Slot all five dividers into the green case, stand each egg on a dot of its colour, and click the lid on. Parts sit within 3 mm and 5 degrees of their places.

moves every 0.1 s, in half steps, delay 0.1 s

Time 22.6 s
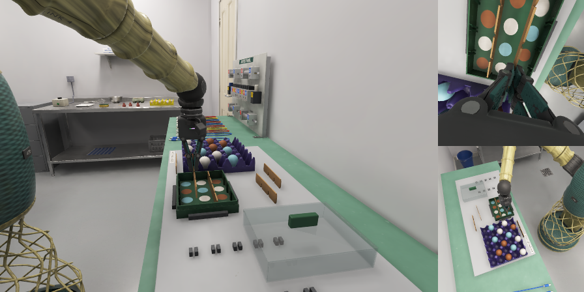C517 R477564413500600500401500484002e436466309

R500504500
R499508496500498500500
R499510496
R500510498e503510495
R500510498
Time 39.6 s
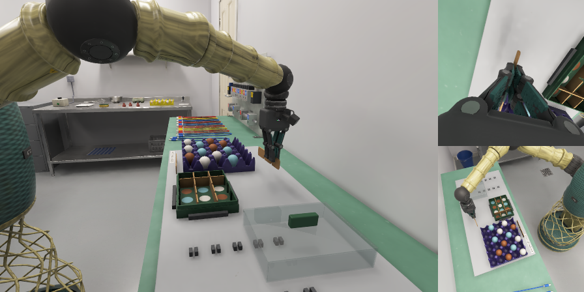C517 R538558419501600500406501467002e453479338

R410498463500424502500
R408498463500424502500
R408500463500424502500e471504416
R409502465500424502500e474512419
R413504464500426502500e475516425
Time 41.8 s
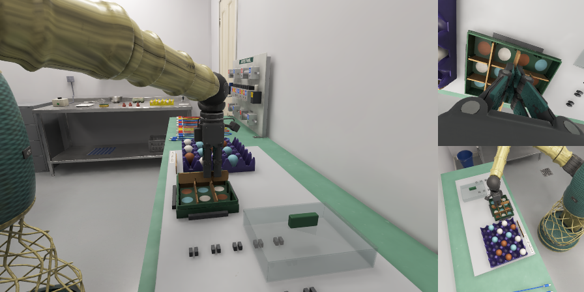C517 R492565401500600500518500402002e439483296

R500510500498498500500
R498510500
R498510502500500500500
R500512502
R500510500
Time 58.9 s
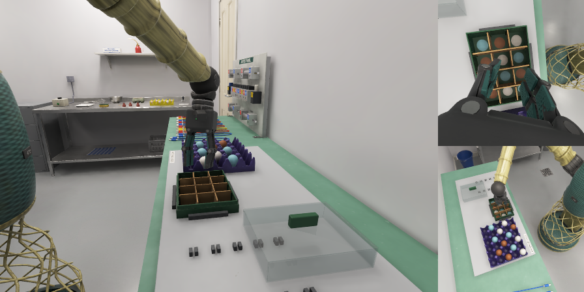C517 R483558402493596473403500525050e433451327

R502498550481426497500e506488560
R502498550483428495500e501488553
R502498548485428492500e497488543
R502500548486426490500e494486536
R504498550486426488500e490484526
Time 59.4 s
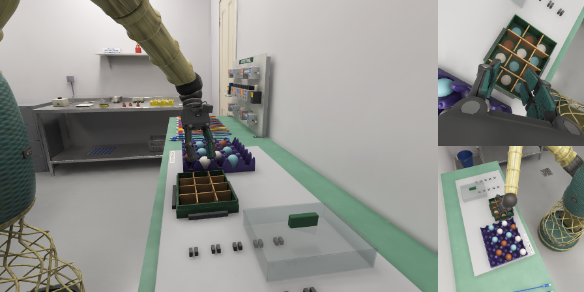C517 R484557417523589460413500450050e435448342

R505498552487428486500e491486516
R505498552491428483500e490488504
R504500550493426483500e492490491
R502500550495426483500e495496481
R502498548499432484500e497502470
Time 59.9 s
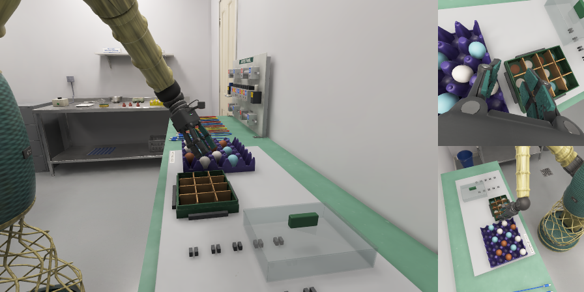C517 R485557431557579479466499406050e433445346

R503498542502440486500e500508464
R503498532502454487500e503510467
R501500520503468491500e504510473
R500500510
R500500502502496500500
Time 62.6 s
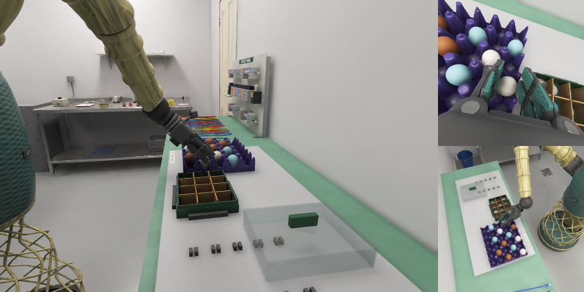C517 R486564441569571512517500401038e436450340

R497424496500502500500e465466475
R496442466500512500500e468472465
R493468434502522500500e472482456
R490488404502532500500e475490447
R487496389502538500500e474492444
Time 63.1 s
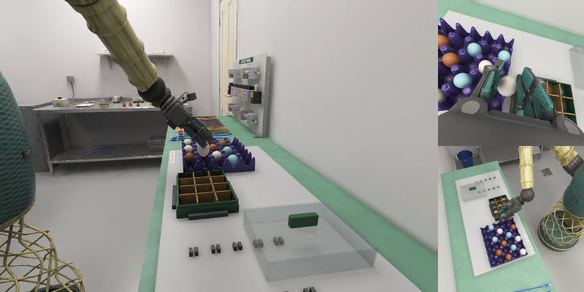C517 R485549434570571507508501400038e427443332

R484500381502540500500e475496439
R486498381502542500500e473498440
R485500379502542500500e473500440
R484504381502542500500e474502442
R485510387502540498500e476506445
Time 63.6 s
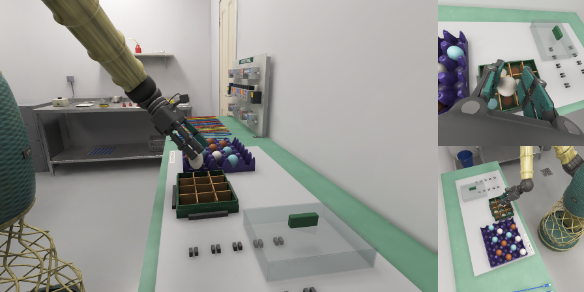C517 R481549402569571484473504404038e420442314

R486518397502538498500e484512452
R490528420502532498500e497514472
R493536446500526500500e511514492
R495538472498516500500
R499530492
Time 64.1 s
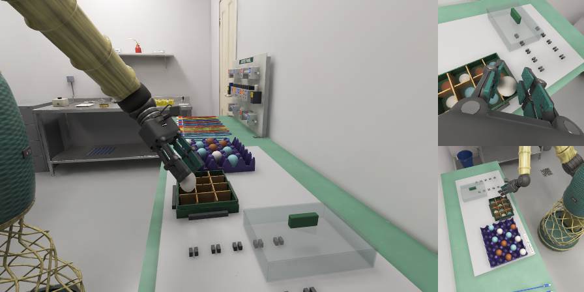C517 R478555378561571466445507417038e417446303

R500516500
R498504500
hold
hold
hold
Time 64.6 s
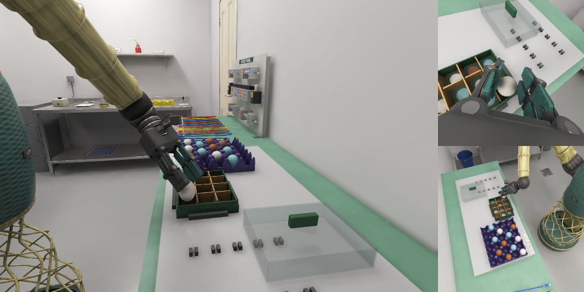C517 R477559377561571463443507418038e420447305

R500502502
R500506500
R498508500
R498510500
R498510502
R498510502
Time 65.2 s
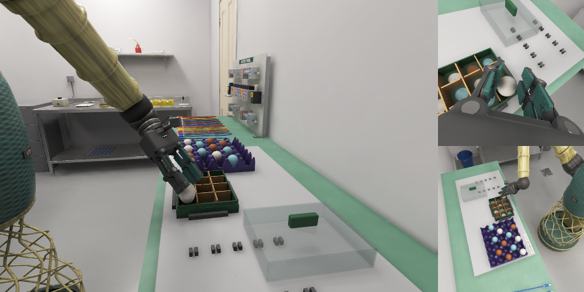C517 R477561377560571463443507418038e420447306

R498510502
R500510500
R500508500e508510497
R498508500
R498510500
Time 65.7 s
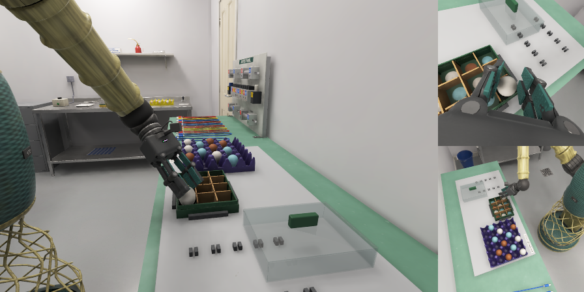C517 R477563377560571463443507418038e422449307

R500510500
R500508502
R498508502
R498508500
R500498500
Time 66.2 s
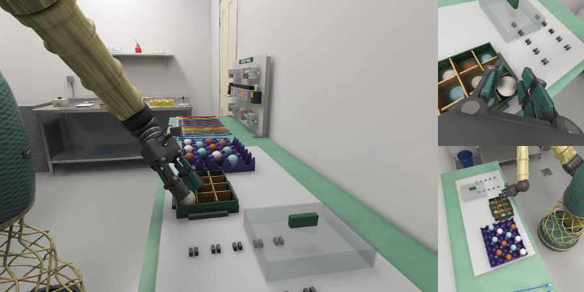C517 R477566377561571463443507418038e424449308

hold
hold
hold
hold
hold
R498500498
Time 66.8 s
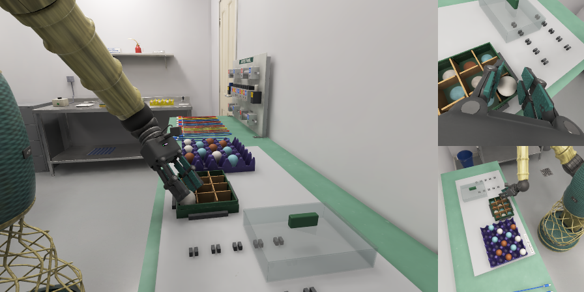C517 R477566377560571463443507418038e424449308

hold
R498500498
hold
hold
R498500500500500500512
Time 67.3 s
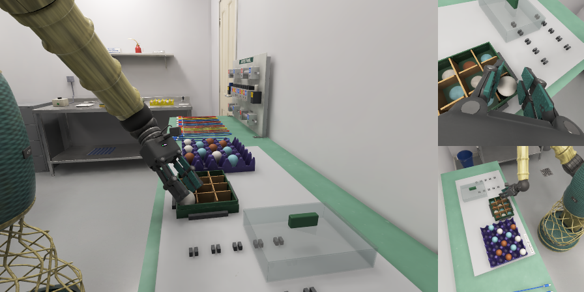C517 R477566377561571464443507418038e423449307

hold
R500498500
hold
hold
hold
R498478500
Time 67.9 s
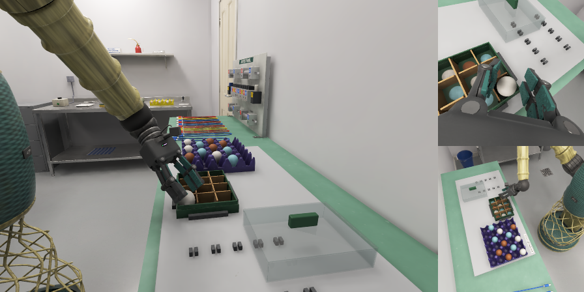C517 R477566376561571464443507418050e423449307

R499454506500498500500e476482488
R496440535500488500500e476476500
R494444570498478500500e485472521
R493462603496468501500e501474551
R492482621496464503500e516478570
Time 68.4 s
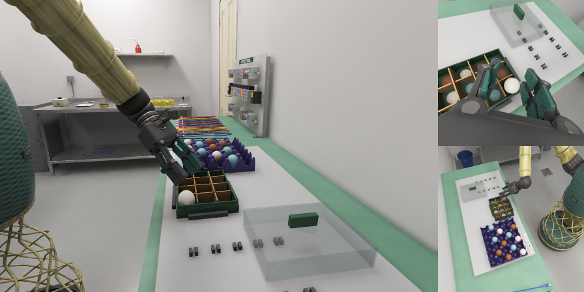C517 R476555384563571469450507414050e419444308

R489494628498464502500e524484579
R490500630498462500500e526490579
R490502630498462500500e523496577
R490502630498462500500e521498576
R489502626498462500500e521502574
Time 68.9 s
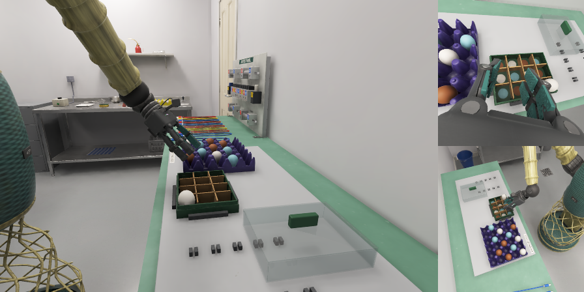C517 R474552418570571489482502402050e424440329

R488506620498464500500e520504568
R491510603500470500500e520510559
R494514582500476500500e518512548
R495518554500482500500
R497520531500486500500
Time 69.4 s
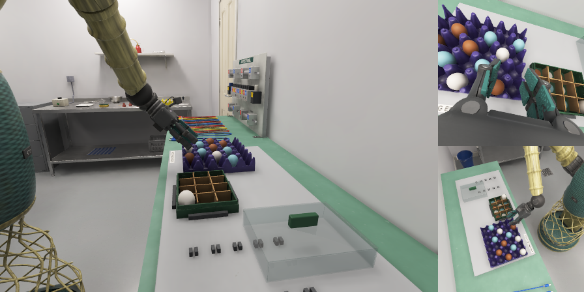C517 R471554447570571507511500401050e429441348

R500512512
R500504502
hold
hold
hold
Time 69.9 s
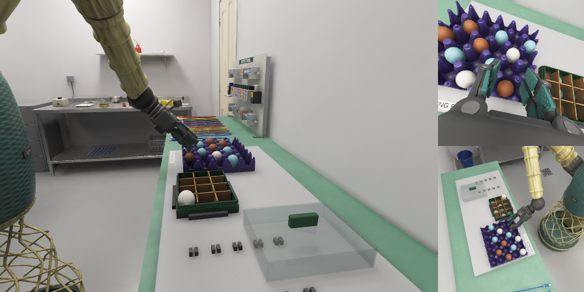C517 R471557451570571511517500401050e431442351

R500512500
R500524498
R500530498
R498528500e517520505
R498524500e517518505
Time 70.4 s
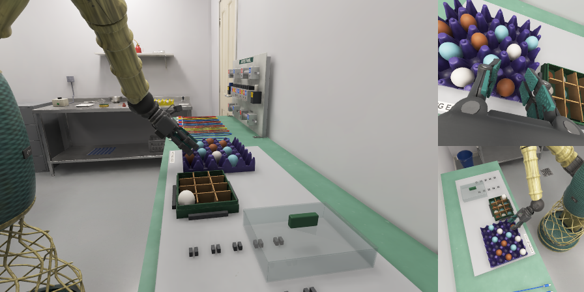C517 R471562451570571511517500401050e432444352

R500520500
R500512500
R498504502
hold
R500500500500500500486
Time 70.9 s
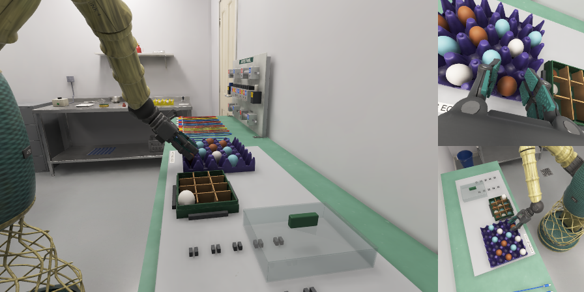C517 R471565451570571512517500401050e435447354

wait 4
R498498500500500500497
hold
hold
R500500500
R500496500
R500478500
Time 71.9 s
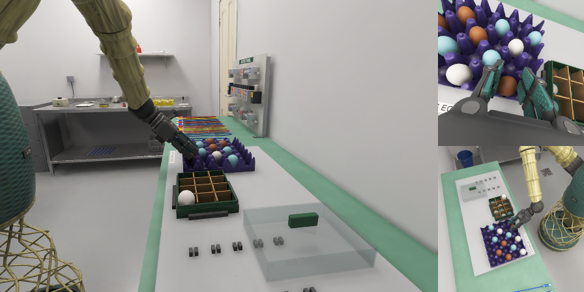C517 R471565451570571512517500401039e435447354

R500456500
R498434500e471470471
R501424496500502500500e467468463
R510444464502512500500e472476454
R520472428502522500500e481486446
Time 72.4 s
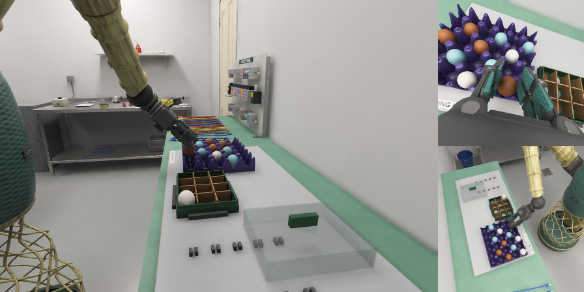C517 R471555451570571512517500401039e429441348

R528492400502530500500e485496438
R531498387502534500500e487502433
R530500381502536500500e486504431
R530498381502538500500e487504433
R530500381502538500500e487508433
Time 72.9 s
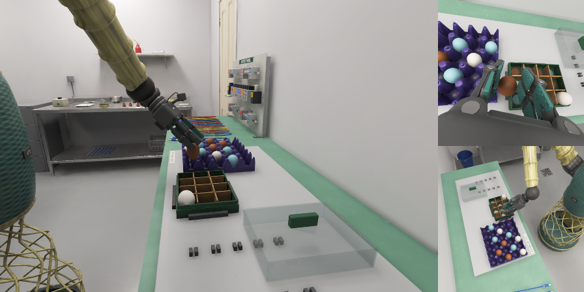C517 R478549424570571495489503401039e424440331

R530502381502536500500e485510436
R530502381502538498500e483512438
R529506383502538498500e486516442
R527516394502534498500e492518453
R523528409500530498500e503520467
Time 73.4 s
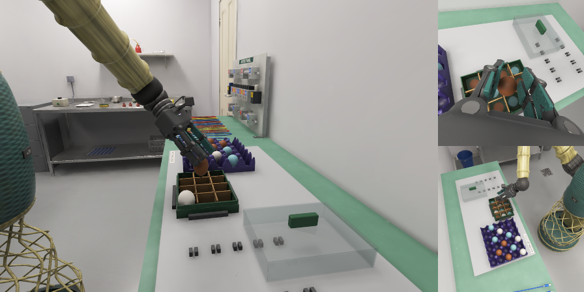C517 R485550395566571475460506409039e420443312

R513546445500522498500e517522493
R506556477500512498500e529522513
R502550498e527518518
R498538500e521516515
R498526500e514512510
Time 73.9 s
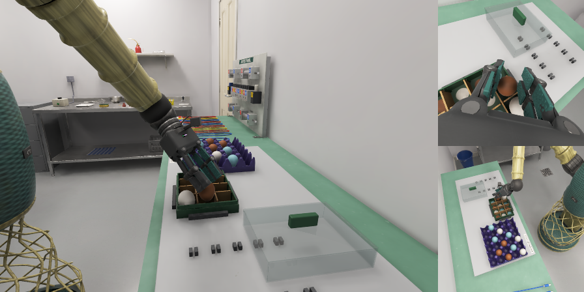C517 R490561379561571464443508418038e424449309

R498518500e511508506
R498510500e504504501
R498502498e500502498
R497498496
hold
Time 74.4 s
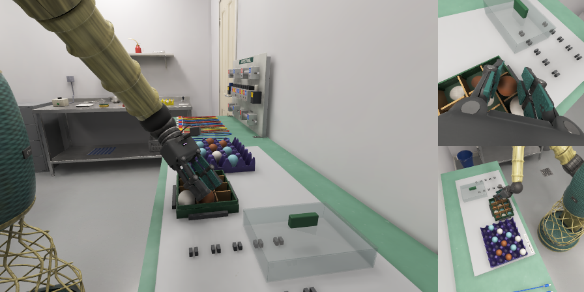C517 R489566379561570464443508418039e427451310

R500500500
hold
R500500500500500500511
hold
hold
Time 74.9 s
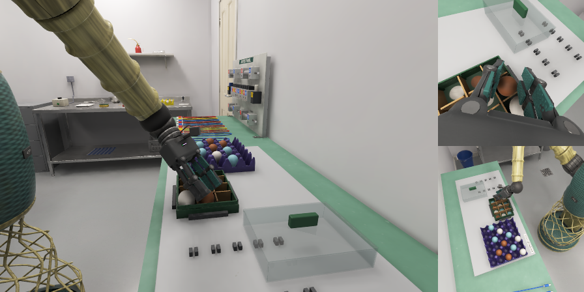C517 R489566379561571464443508418043e426451310

hold
hold
hold
R498478502
R501456506
R509442529498490500500e479478497
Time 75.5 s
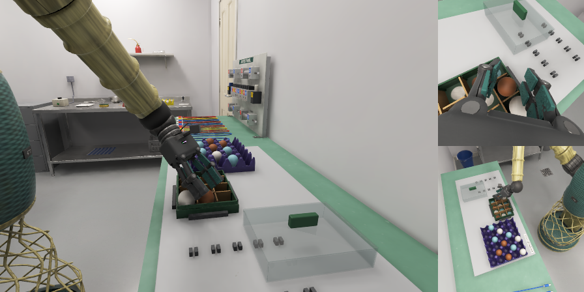C517 R489563379561571464443508418050e425450310

R518442558498476502500e488482510
R529462588496468503500e506486534
R537480609496464501500e522494555
R539494619498462500500e529502562
R539498619498462500500e529504562
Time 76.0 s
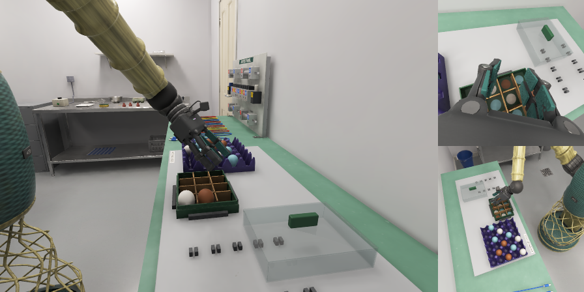C517 R496552400567571478465504406050e425446317

R538500617498462500500e531510562
R541502619498460500500e530514560
R538504615498462500500e530516556
R535506608498464500500e527518554
R530510590500470500500e524520545
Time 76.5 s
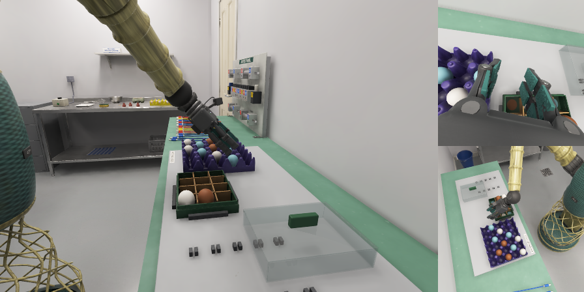C517 R507553431570571500499501400050e433448334

R522516571500476498500e522520535
R514518548500480498500
R509520527500486500500
R504512510
hold
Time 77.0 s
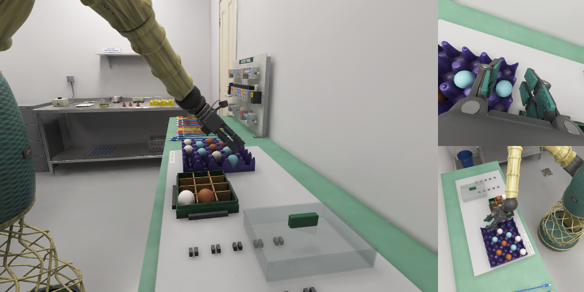C517 R512556445570571511516499401050e438452343

hold
hold
hold
R498512502
R496524503
R498530502
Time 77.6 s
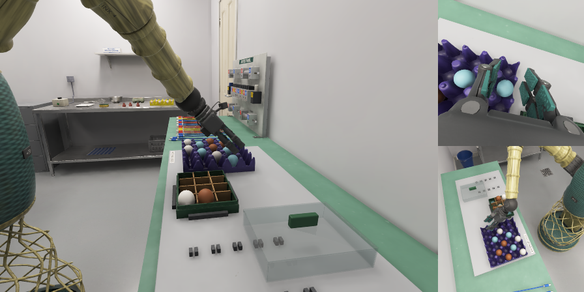C517 R511559446569571512517500401050e439453344

R498528500e513518502
R498524500
R500520500
R500510500
hold
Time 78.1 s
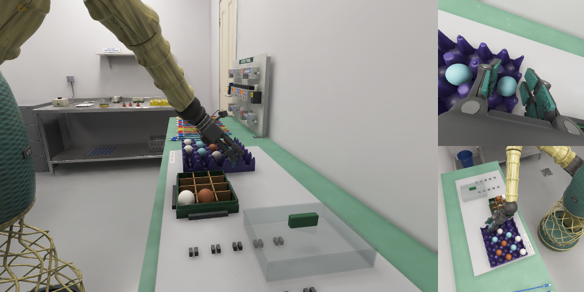C517 R511565446569571512517500401050e441457345

hold
R500500500502500500486
R500500502
R500500500500500500500
hold
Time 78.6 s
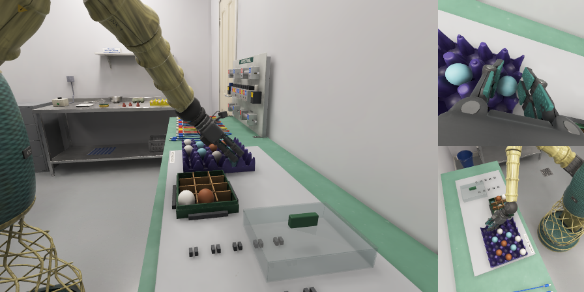C517 R511566446569571512517501401040e442457345

hold
R500498500500500500495
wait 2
R498478502
R500452502
R498428500e475468486
R497422492500502500500e472466478
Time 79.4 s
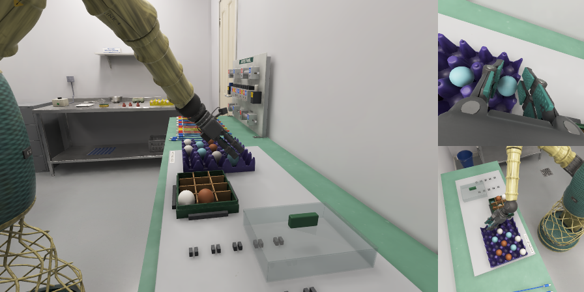C517 R512561446569571512517501401040e439454344

R495446456500514500500e474472466
R490476417502528500500e476480455
R485494391504538499500e477486447
R481498379502542500500e476488443
R481500375502544500500e474490444
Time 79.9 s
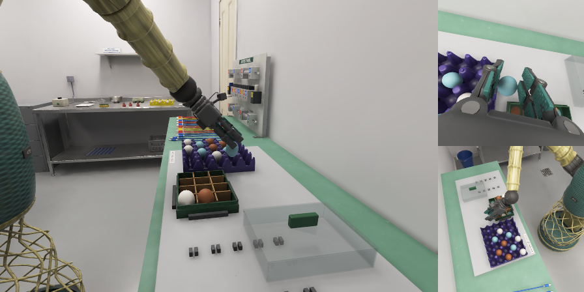C517 R509549430571571501499503400040e432448334

R480502373502544500500e474492444
R480502373502544500500e476496443
R481504375502544500500e476498445
R482516385502542500500e482504454
R485528401502536498500e492510465
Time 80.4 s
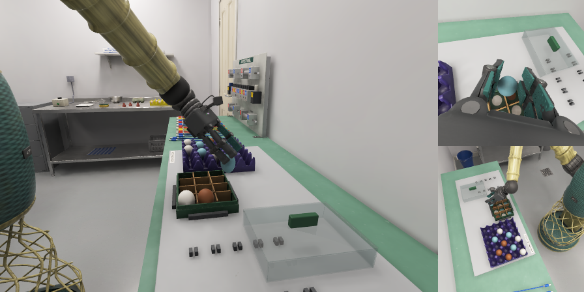C517 R505549400567571479464506407040e425446317

R491546437500526498500e510516488
R495556470500516500500e524520510
R499552492e525520516
R498540498e518516513
R498528498e514514508
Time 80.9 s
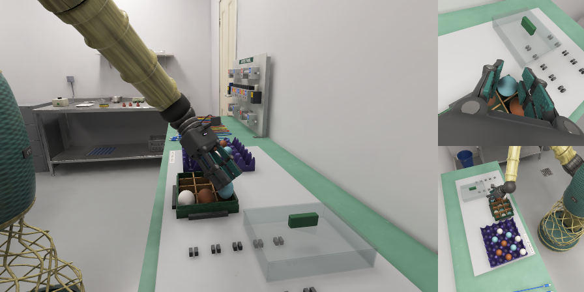C517 R502561381561571464443507418040e428450314

R498520500500500500500e511512504
R498512500
R498504498
hold
R498498498
